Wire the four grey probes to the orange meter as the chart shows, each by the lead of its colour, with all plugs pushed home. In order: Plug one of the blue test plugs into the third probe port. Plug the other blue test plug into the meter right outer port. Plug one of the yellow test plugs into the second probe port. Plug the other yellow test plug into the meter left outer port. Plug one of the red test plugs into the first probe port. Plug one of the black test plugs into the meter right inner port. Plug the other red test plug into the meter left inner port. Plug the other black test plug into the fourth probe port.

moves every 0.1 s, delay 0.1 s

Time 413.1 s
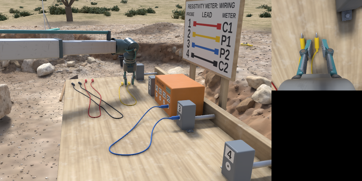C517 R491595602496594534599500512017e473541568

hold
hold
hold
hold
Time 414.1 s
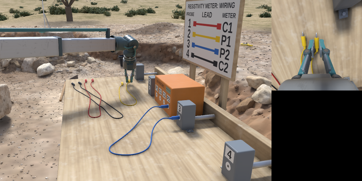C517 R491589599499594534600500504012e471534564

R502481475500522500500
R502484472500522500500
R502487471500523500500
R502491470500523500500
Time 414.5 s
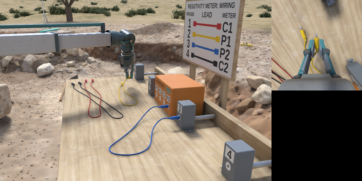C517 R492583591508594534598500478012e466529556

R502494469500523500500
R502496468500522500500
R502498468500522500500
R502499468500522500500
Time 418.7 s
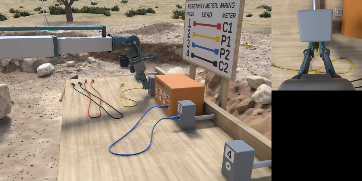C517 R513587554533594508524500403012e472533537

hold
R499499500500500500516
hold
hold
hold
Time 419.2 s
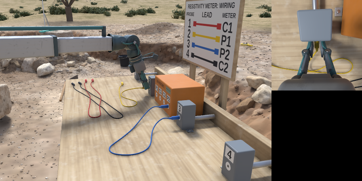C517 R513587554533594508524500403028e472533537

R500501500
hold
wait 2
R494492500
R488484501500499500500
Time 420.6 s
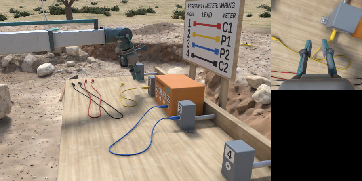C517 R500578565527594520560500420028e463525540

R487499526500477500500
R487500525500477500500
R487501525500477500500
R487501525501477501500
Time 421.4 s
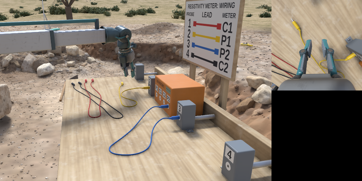C517 R491578583512594532594500465028e463526551

R486506523500478500500
R486506524500477500500
R486508523500477500500
R486509522500478501500
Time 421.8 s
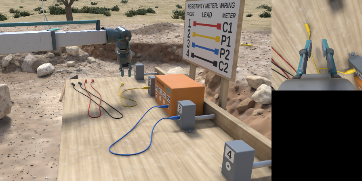C517 R486580590504594534599500488028e463527555

R488510518500482500500
R490509515500488500500
R493507509500494500500
hold
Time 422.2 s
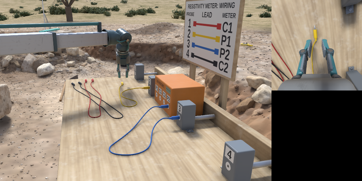C517 R482584596497594534600500509028e463530562

R499501501
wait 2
R500508504500499500500
R499517507500497500500
R499524510
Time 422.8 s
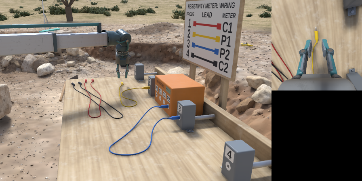C517 R481585597496594534599500510028e463533564

R499525509500497500500
R499521507
R499516505
R500509504
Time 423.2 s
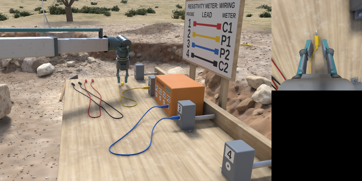C517 R481594600495594534599500513028e464540566

R500504502
hold
R500501500500500500472
hold
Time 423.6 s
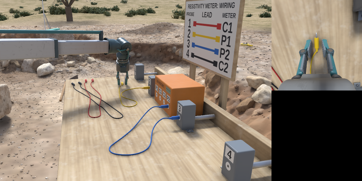C517 R481595601495594534599500513028e464541567

R500500500
hold
hold
hold
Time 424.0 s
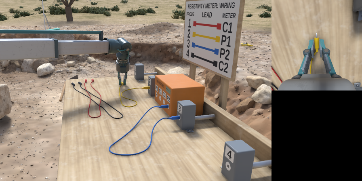C517 R481595601495594534599500514012e464541567

hold
hold
R501490496500502500500
R502479490500505500500
R505469481500511500500
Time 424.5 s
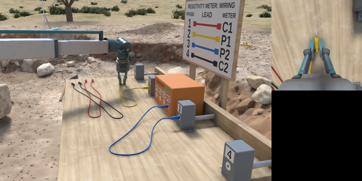C517 R481594600496594534599500512012e463538566

R507467473500517500500
R509473465500522500500
R510479459500523500500
R511486456500523500500
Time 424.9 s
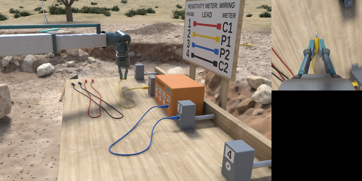C517 R484583591503594534600500492012e461529555

R512491453500523500500
R511496453500523500500
R512498452500523500500
R512500452500523500500
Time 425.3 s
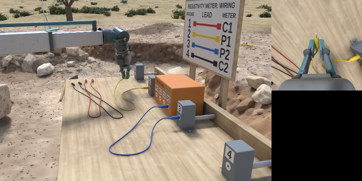C517 R488580574512594532593500464012e460527541

R512501453500523500500
R512501453499523500500
R511501453499523500500
R512501452499523500500
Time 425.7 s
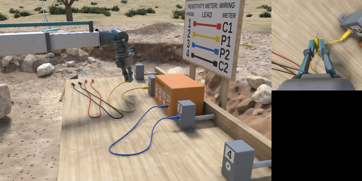C517 R492580558520594527580501440012e459527529

R511501452500523500500
R512501452500523500500
R513502453500523500500
R516504454499523500500
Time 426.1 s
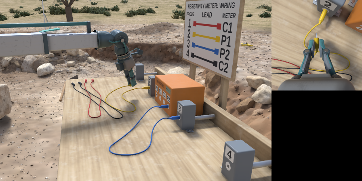C517 R497581541527594521560501420012e459528517

R519506456499523500500
R524510462499523500500
R528513471500521499500
R526514484500516499500
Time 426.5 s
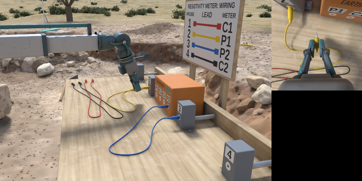C517 R504583526531594512536500407012e464530509

R521511493500510500500
R512506499500505500500
hold
hold
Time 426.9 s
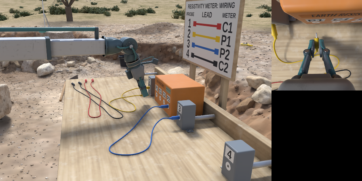C517 R511587524533594509524500403012e469533510

hold
R506500502
R513500504
R516500504
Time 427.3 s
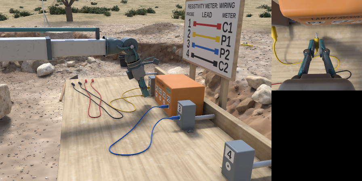C517 R513587524533594508524500403012e471533510

R515500504
R512500503
R510500503
R507500502
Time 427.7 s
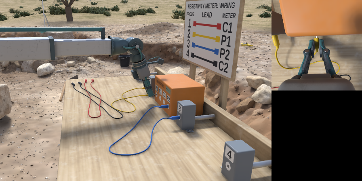C517 R517587525533594508524500403012e475533512

R504500501
hold
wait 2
R505500502500500499500
R509501503500500498500
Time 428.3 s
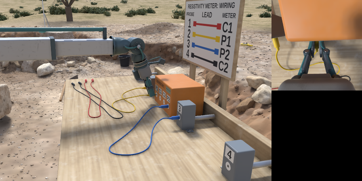C517 R518587526533594508524500403012e476533512

R512501503
R513501503501500497500
R512501503
hold
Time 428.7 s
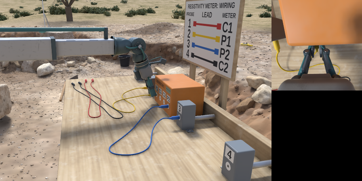C517 R520587526533594508523500403012e478533512

R509501503
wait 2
R504500502500500499500
R500500501500500500500
R499499500
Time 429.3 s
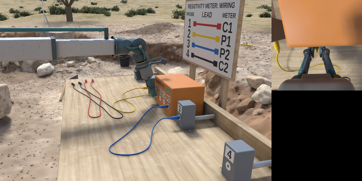C517 R520587526533594508523500403012e478533512

hold
hold
R500499500500500500516
hold
hold
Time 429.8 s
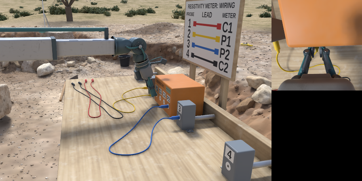C517 R520587526533594508523500403012e478533512

hold
hold
R499501500
hold
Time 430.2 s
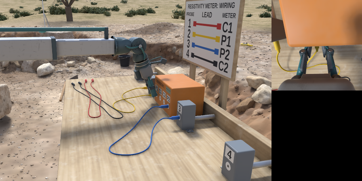C517 R520587526533594508523500403028e478533512

hold
hold
R493491501
R485483503500498500500
R473477511500492500500
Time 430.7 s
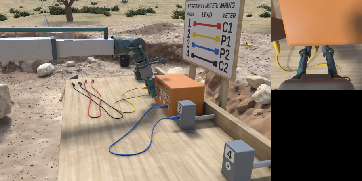C517 R518586526533594508524500403028e475531512

R464478522500486500500
R459484533500480500500
R458489541500478500500
R459494545500477500500
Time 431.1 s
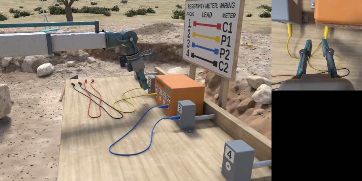C517 R506578534531594513540500408028e464525517

R460498547500477500500
R461500547500477500500
R461500547501477500500
R461500547501477501500
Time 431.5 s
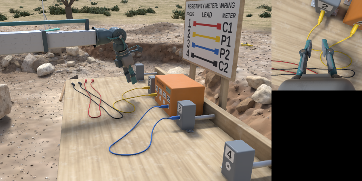C517 R492577550527594521564499423028e453525527

R460500548500476501500
R461500548500476500500
R461500548500476500500
R461500547501477500500
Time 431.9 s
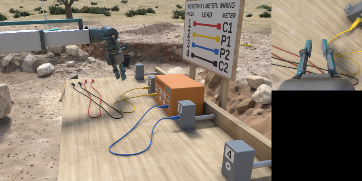C517 R478577567519594528583500444028e445525539

R461500546500477501500
R460500547500477500500
R460500547500477500500
R460501547501477500500
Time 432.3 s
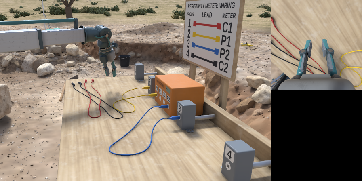C517 R463577583511594532595500470028e437525551

R461502547501477501500
R461505547500477501500
R461507546500477500500
R462511542500478500500
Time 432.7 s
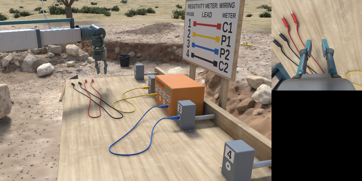C517 R449579599501594534600500497028e429526565

R466513537501480500500
R475513528500486500500
R483511519500491501500
R491507510
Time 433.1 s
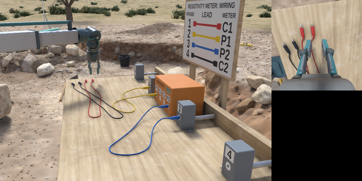C517 R438583612494594533598500519028e424530575

R496503504
hold
hold
hold
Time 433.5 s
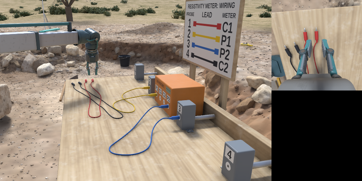C517 R436584613492594533598501521028e424530576

R499508503500499500500
R498517506
R498524509
R498525509500499500500
R499521507
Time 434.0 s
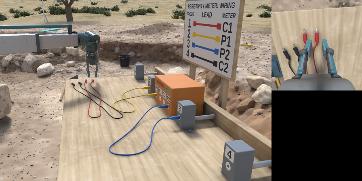C517 R436590615492594533597501522028e424536578

R499516505
R499509503
R499505502
R500502501
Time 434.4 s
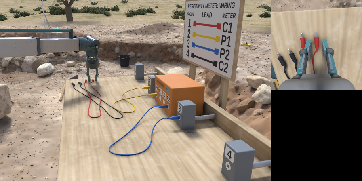C517 R435595617492594533597501523028e423540580

hold
R500500500500500500472
hold
R500500500
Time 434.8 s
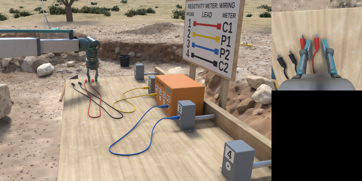C517 R435595617492594533597501523026e423540580

hold
hold
hold
hold
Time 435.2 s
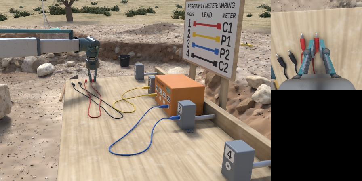C517 R435595617492594533597501523012e423540580

hold
R503492500500501500500
R507483501500504500500
R511477502500510500500
R513477503500516499500
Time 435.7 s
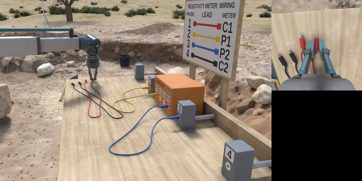C517 R437591618493594533598501519012e424536580

R515479503500520499500
R518481503500522500500
R521484504500522500500
R523486504500523500500
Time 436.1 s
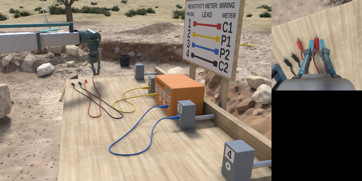C517 R443584619502594534600500493012e425530581

R524489505500522500500
R525492504500522500500
R525495505500522500500
R526497504500523499500
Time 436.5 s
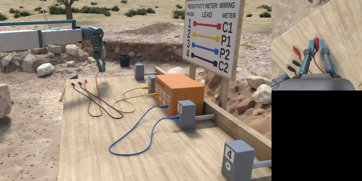C517 R452581620511594532594501467012e429528584

R526498505500523499500
R526499505500522499500
R526501505500522500500
R526502504500522500500
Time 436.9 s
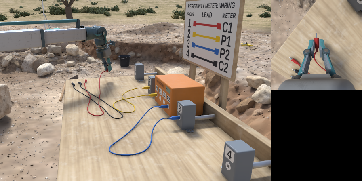C517 R461580622520594528582500443012e433527588

R527503504500522500500
R526503504500522500500
R526504505500522500500
R526505505500522499500
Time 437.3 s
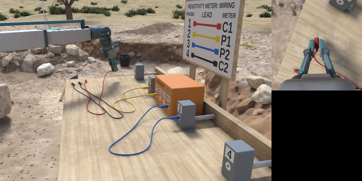C517 R470581624526594522563500423012e438528593

R526506505500522499500
R525507505500523500500
R524508504500523500500
R523509504500522500500
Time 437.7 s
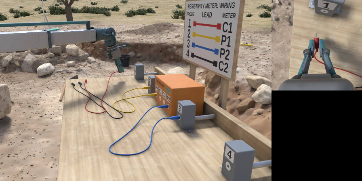C517 R479584626531594514540500408012e445530600

R520509504500517500500
R516508504500511500500
R510505502500506500500
hold
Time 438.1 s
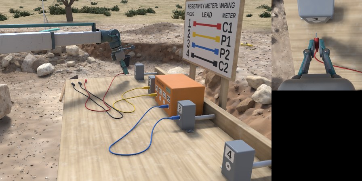C517 R485587627533594508524500403012e450533604

hold
R500500500
hold
R502500501
R507500502
R514500503
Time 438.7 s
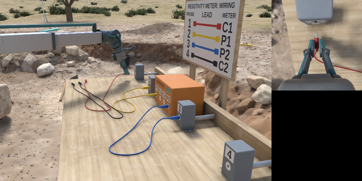C517 R486587627533594508524500403012e450533604

R516500504
R515500504
R512500503
R510500502
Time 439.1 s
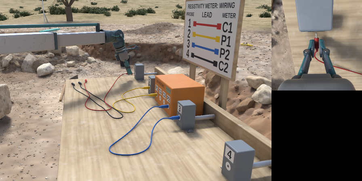C517 R491587629533594508524500403012e455533606

R507500502
hold
hold
hold
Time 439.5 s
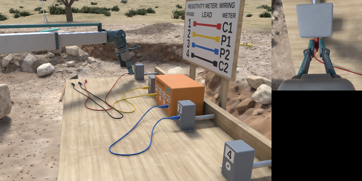C517 R493587629533594508523500403012e457533606

hold
R506500502501500499500
R510501502501500498500
R513501503501500497500
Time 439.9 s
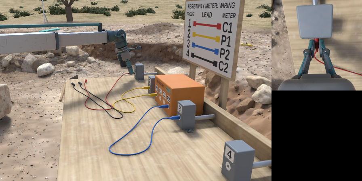C517 R493587629533594508523500403012e457533607

R514501504
R514501504
hold
hold
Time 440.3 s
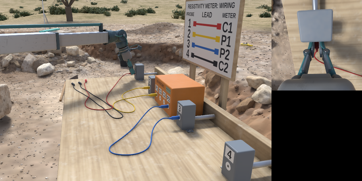C517 R494587629533594508523500403012e458533607

R504500501501499498500
R500500500501499499500
R499499500
R499499500500500500500
